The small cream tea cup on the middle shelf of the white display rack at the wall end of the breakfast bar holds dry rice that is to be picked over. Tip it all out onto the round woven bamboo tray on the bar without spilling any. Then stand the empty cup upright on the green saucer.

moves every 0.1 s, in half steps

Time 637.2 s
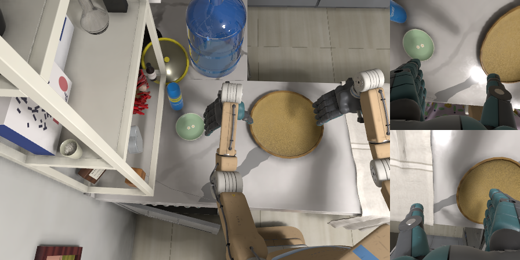C569 R632816384500600500400500494156t500404681i543593684m514593684r486593684l457593684e647776306 L512817375500600500600500505156t500597680i543407683m514407683r486407683l457407683e506778296

R500496496 L500496496
R502494497 L492482509508498505500
R506492499503500499500 L479458529520492513500
R507488500 L467436540526488519500
R509486501503502499500 L463426543526488522500
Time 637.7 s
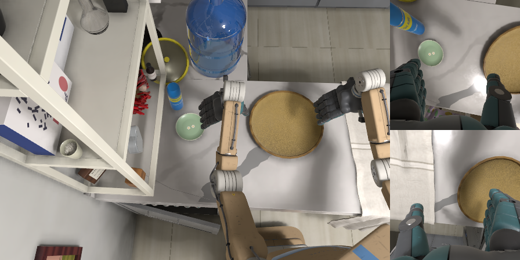C569 R633814385500600501400500494156t500404681i543593684m514593684r486593684l457593684e648776306 L507808382490599514599509512156t500597680i543407683m514407683r486407683l457407683e506777297

R511484502503502499500 L462420537525486523500
R512484503506500499500 L461414532524484525500
R514482504506500499500 L459406526523484524500
R516482505506502499500 L459404519523484524500
R516480505506502499500 L458400513523482524500
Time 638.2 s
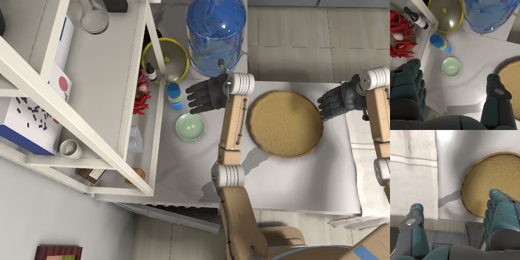C569 R637811387501600505400501495156t500404681i543593684m514593684r486593684l457593684e650775306 L496784391466589530592525530156t500597680i543407683m514407683r486407683l457407683e507770301

R517478504506502499500 L460402507523480524500
R517476506506502499500 L460400503521480523500
R519476508506502499500 L462400499519480522500
R520476506508502498500 L462398497519480522500
R520474506508502498500 L460398491519480522500
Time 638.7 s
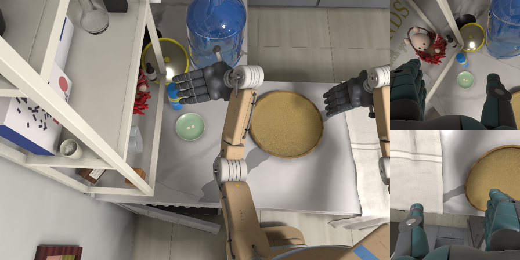C569 R642805390503599511400503497156t500404681i543593684m514593684r486593684l457593684e653773307 L484758393443573537578535551156t500597680i543407683m514407683r486407683l457407683e508762305

R520474506507502497500 L460400484519478522500
R520472506507502497500 L461400479520478520500
R520472506508502498500 L459402478519478519500
R520470506508502498500 L458402473517478518500
R520470506508502498500 L459404468516478515500
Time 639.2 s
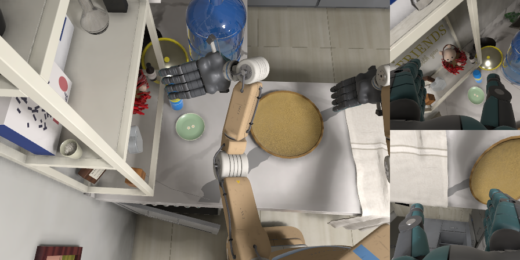C569 R647799393505598518400505499156t500404681i543593684m514593684r486593684l457593684e657771307 L473731387424556534560537571156t500597680i543407683m514407683r486407683l457407683e508753307

R522470507507502497500 L458404466516478515500
R521470504507502497500 L455406463515478514500
R519470503508502498500 L454408461515478514500
R519470503508502498500 L452412457516478513500
R521470504507502497500 L448414455514478511500
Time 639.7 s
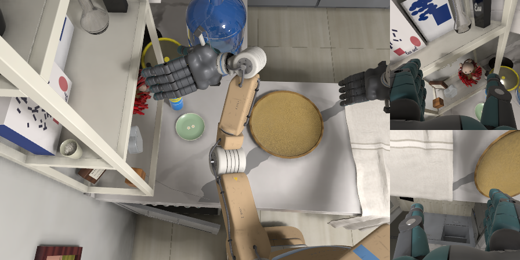C569 R653792395507597524400507501156t500404681i543593684m514593684r486593684l457593684e661769307 L461707378413542525539532586156t500597680i543407683m514407683r486407683l457407683e505743309

R518470505507502497500 L448414452513478509500
R517470504508502498500 L446416451513478509500
R518472502508502498500 L445418448513480509500
R519474500507500497500 L445420445513480509500
R516474501507500497500 L444420443515480507500
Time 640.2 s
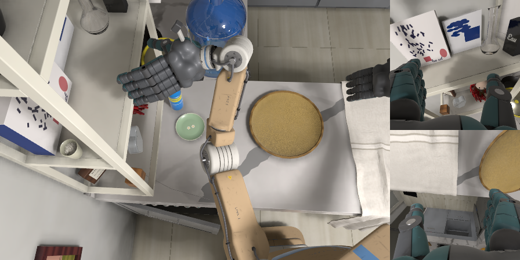C569 R658785397509595530400509503156t500404681i543593684m514593684r486593684l457593684e664767307 L446685365406533512520523595156t500597680i543407683m514407683r486407683l457407683e499730308

R516472501507502497500 L443422444515482507500
R514474500507502497500 L444424443515482507500
R514476500506502499500 L445426441513484509500
R513480499506502499500 L447428442512484508500
R513480499 L450432444513486506500
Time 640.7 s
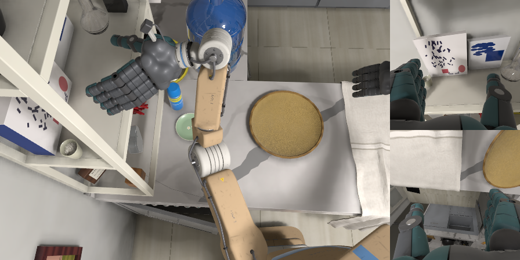C569 R662780398511593534401510505156t500404681i543593684m514593684r486593684l457593684e667765307 L432667352404527501505512599156t500597680i543407683m514407683r486407683l457407683e491717305

R513482499504500498500 L454438449511488505500
R510482499504500498500 L459444452510488507500
R508486498 L467454459508490505500
R508488498503500499500 L475464469506494502500
R507490497 L483476479
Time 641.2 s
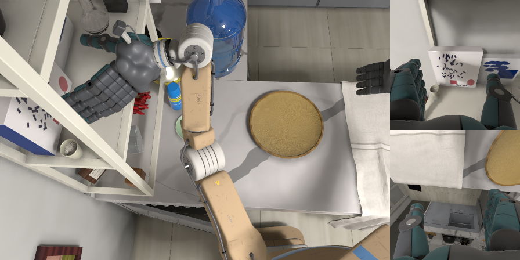C569 R664776399513592537401511505156t500404681i543593684m514593684r486593684l457593684e668764307 L421654341403525494495504600156t500597680i543407683m514407683r486407683l457407683e487707301

L496488488502498501500
hold
L504498498
hold
hold
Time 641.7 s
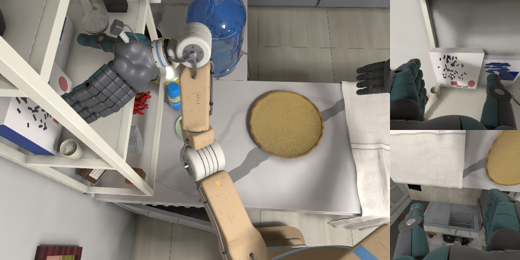C569 R664776399513592537401511505156t500404681i543593684m514593684r486593684l457593684e669764307 L421653341403524494494503600156t500597680i543407683m514407683r486407683l457407683e487706301

L503496492
R502494494 L502494489
R503494492 L502494489
hold
hold
hold
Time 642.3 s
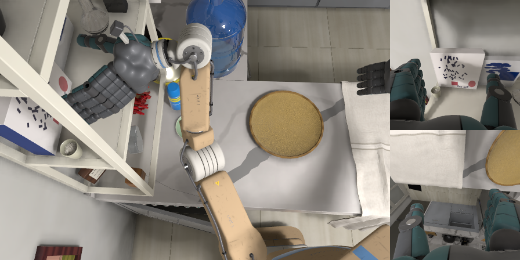C569 R664775398513592537401511505156t500404681i543593684m514593684r486593684l457593684e669764307 L421652340403524494494503600156t500597680i543407683m514407683r486407683l457407683e486706300

hold
R500504496e490502505 L503504495e509504504
R500516496e490514505 L503516495e509516504
R500530496e490528505 L500530496e509530504
R501540498e490536505 L500540496e508540503
R501550498e491544503 L502550497e504550505
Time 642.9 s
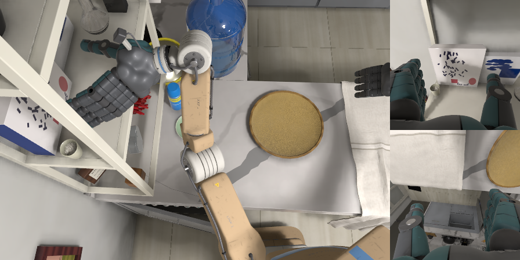C569 R664782398513592537401511505156t500404681i543593684m514593684r486593684l457593684e669770307 L421659340403524494494503600156t500597680i543407683m514407683r486407683l457407683e486713301

R502548497e491542503 L502548497e504550505
R500538496e491536506 L502538494e508540503
R500536496e491536506 L502538494e509538504
R500538496e491536506 L502540494e509540504
R502536497e491534506 L502538494e509538504
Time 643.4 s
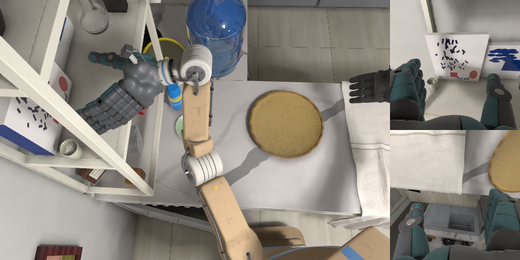C569 R664793398513592537401511505156t500404681i543593684m514593684r486593684l457593684e669782306 L421670340403524494494503600156t500597680i543407683m514407683r486407683l457407683e486726301

R502534497e490534508 L500536496e509536504
R502538497e491536506 L502538497e509538504
R500538496e491536506 L502538497e508538505
R499536497e491536506 L503536495e508538505
R500536496e491536506 L502538494e508538505
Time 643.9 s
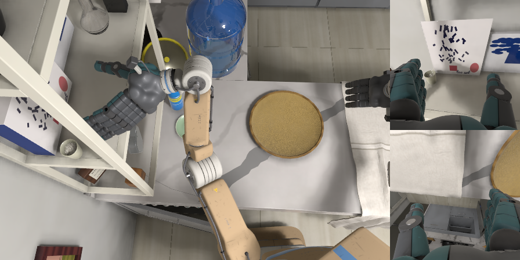C569 R664805398513592537401511505156t500404681i543593684m514593684r486593684l457593684e669793307 L421682340403524494494503600156t500597680i543407683m514407683r486407683l457407683e486737301

R502538497e491536506 L502538494e507540504
R502532497e493532507 L500532496e509534504
R502520497e491526511 L500520496e514522504
R502506497 L502508494
hold
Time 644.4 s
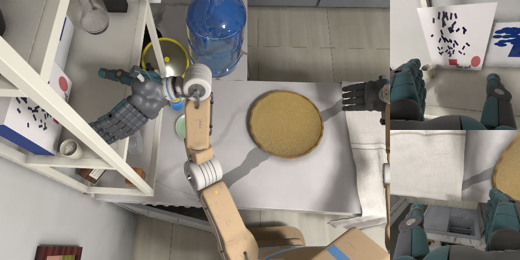C569 R664813398513592537401511505156t500404681i543593684m514593684r486593684l457593684e669802307 L421690340403524494494503600156t500597680i543407683m514407683r486407683l457407683e486744301

hold
hold
R499500497
hold
L495498492500498500500
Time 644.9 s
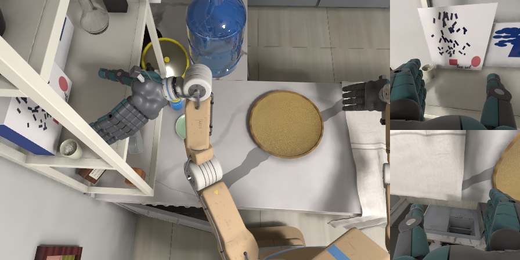C569 R664813398513592537401511505156t500404681i543593684m514593684r486593684l457593684e669801308 L421690340403524494494503600156t500597680i543407683m514407683r486407683l457407683e486744301

L485498486500494500500
L474500478500490500500
L464504474500486500500
L459506471501486498500
L457508470499486497500
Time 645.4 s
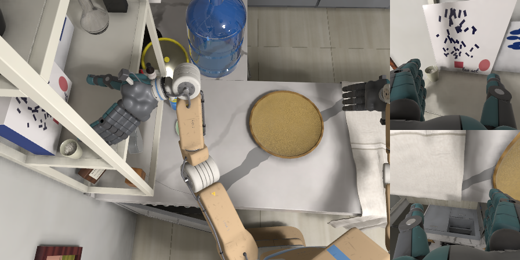C569 R664813398513592537401511505156t500404681i543593684m514593684r486593684l457593684e669801307 L414691336404524485486504599156t500597680i543407683m514407683r486407683l457407683e483743299

L457508467501486498500
L460508469500486500500
L465508470500488500500
L471508474501492498500
L476506475501496498500
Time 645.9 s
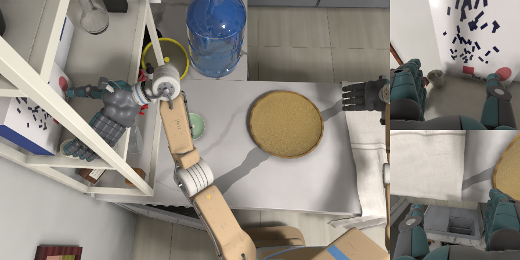C569 R664813398513592537401511505156t500404681i543593684m514593684r486593684l457593684e669801307 L402694328407526473473504596156t500597680i543407683m514407683r486407683l457407683e478741296

L479504477
L484504477501504498500
L487504480501510498500
L490502482500512500500
L491502485500512500500
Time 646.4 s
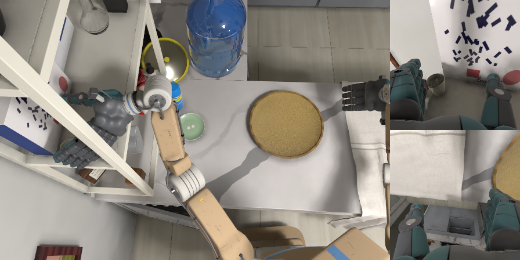C569 R664813398513592537401511505156t500404681i543593684m514593684r486593684l457593684e669801307 L397696324406527478478503597156t500597680i543407683m514407683r486407683l457407683e471746293

L493500488500512500500
L497498491500510500500
hold
hold
L504496498
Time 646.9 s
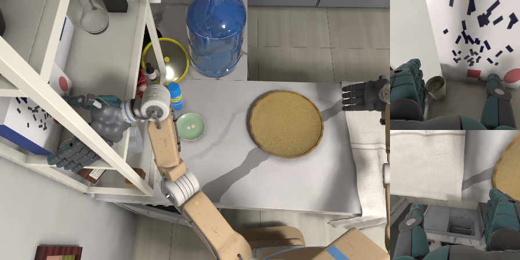C569 R664813398513592537401511505156t500404681i543593684m514593684r486593684l457593684e669801307 L395696323405527485486504599156t500597680i543407683m514407683r486407683l457407683e467748291

hold
Lt500498500i500502500m500502500r500502500l500502500
Lt500492500i500508500m500508500r500508500l500508500
Lt500488500i500512500m500512500r500512500l500512500
L506496494t500489500i500512500m500512500r500512500l500512500
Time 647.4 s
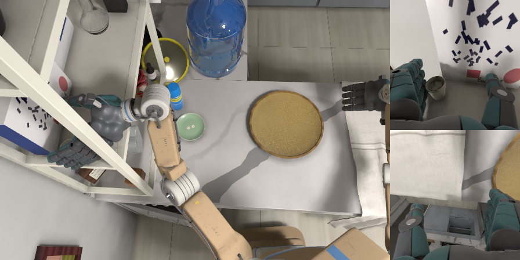C569 R664813398513592537401512505156t500404681i543593684m514593684r486593684l457593684e669801308 L395696323405527485485504599150t500590681i543414684m514414684r486414684l457414684e468748291

Lt500490500i500511500m500511500r500511500l500511500
L507496497t500490499i500511500m500511500r500511500l500511500
Lt500490500i500510500m500510500r500510500l500510500
L507496497t500491500i500504500m500504500r500504500l500504500
Lt500497500i500504500m500504500r500504500l500504500
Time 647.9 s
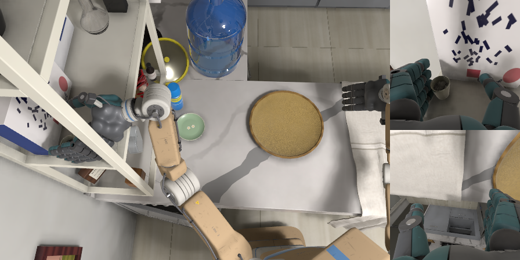C569 R664813398513592537401511505156t500404681i543593684m514593684r486593684l457593684e669801308 L396696323405527485485504599121t500576681i543429684m514429684r486429684l457429684e468748291

L506496494t500497500
L506496494t500501500i500499500m500499500r500499500l500499500
L507496497t500497500i500501500m500501500r500501500l500501500
L507496497
Lt500498500i500501500m500501500r500501500l500501500
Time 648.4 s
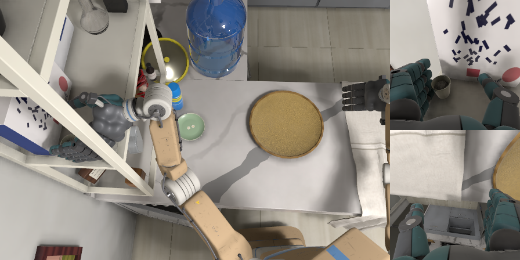C569 R664813398513592537401511505156t500404681i543593684m514593684r486593684l457593684e669801308 L397696323405527485485504599118t500574681i543430684m514430684r486430684l457430684e468748291

L506496494t500494500i500503500m500503500r500503500l500503500
Lt500501500i500499500m500499500r500499500l500499500
Lt500497500i500501500m500501500r500501500l500501500
Lt500501500i500499500m500499500r500499500l500499500
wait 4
L504496498
hold
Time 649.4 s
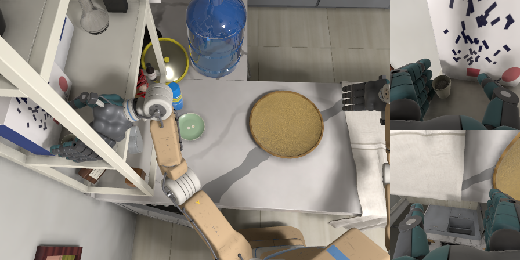C569 R664813398513592537401511505156t500404681i543593684m514593684r486593684l457593684e669801308 L397696323405527485485504599115t500572681i543431684m514431684r486431684l457431684e468748291

L505496496
hold
hold
L503498495498500499500t500500499i500501500m500501500r500501500l500501500
L502498494497500498500t500494500i500507500m500507500r500507500l500507500
L502498494t500490500i500511500m500511500r500511500l500511500
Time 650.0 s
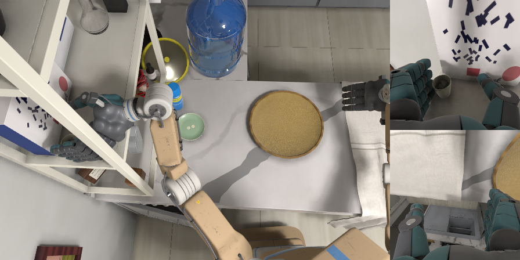C569 R664813398513592537401511505156t500404681i543593684m514593684r486593684l457593684e669801308 L397696323405528485485505599112t500571681i543433684m514433684r486433684l457433684e469748291

L502500494496498500500t500489500i500511500m500511500r500511500l500511500
L500500496496498500500t500489500i500511500m500511500r500511500l500511500
L500500496496498500500t500489500i500511500m500511500r500511500l500511500
L502498494496498500500t500489500i500511500m500511500r500511500l500511500
L502498494496498500500t500489500i500512500m500512500r500512500l500512500
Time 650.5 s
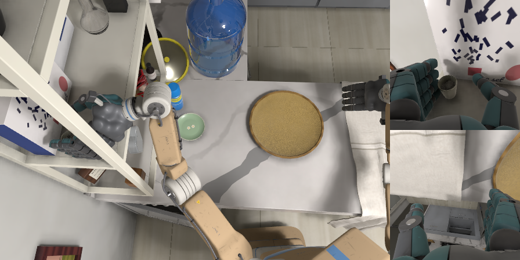C569 R664813398513592537401511505156t500404681i543593684m514593684r486593684l457593684e669801308 L396697323406528482484509598081t500557681i543450684m514450684r486450684l457450684e469748292

L503498495496498500500t500489500i500510500m500510500r500510500l500510500
L503498495496498500500t500490500i500505500m500505500r500505500l500505500
L503498495t500495500i500503500m500503500r500503500l500503500
L502498494497498501500t500495500
L502498494496498500500t500498499i500503499m500503499r500503499l500503499
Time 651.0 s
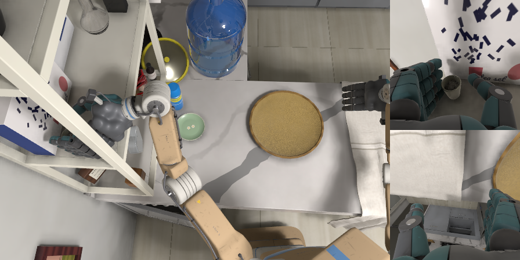C569 R664813398513592537401511505156t500404681i543593684m514593684r486593684l457593684e669801308 L396697322406527479482513598062t500546681i543458684m514458684r486458684l457458684e469748292

L500498496496498500500t500497500i500501500m500501500r500501500l500501500
L503498495496498500500
L503498495496498500500
L503498495496498500500t500499500
L502498494497498498500
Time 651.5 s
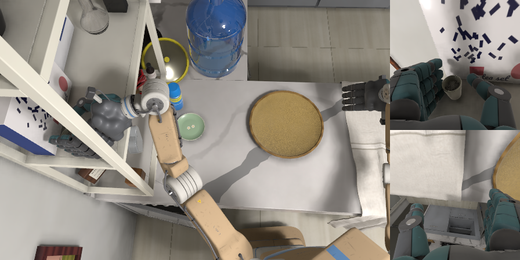C569 R664813398513592537401511505156t500404681i543593684m514593684r486593684l457593684e669801308 L396697322407527476480517597059t500544681i543459684m514459684r486459684l457459684e470747292

L503498492497498498500
L504496493496498500500
hold
hold
hold
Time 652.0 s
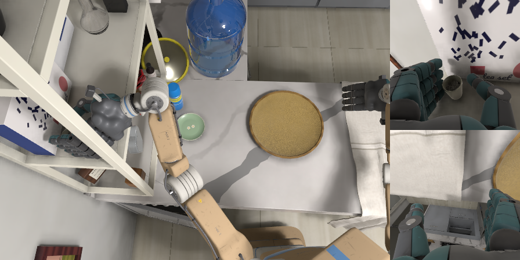C569 R664813398513592537401511505156t500404681i543593684m514593684r486593684l457593684e669801307 L396698322407527474479520596059t500544681i543459684m514459684r486459684l457459684e471746293

L507498493500496500500t500495500i500506500m500506500r500506500l500506500
L512498489500494500500
L513496492t500495500i500506500m500506500r500506500l500506500
L509496494500498500500t500494500i500506500m500506500r500506500l500506500
Lt500494500i500506500m500506500r500506500l500506500
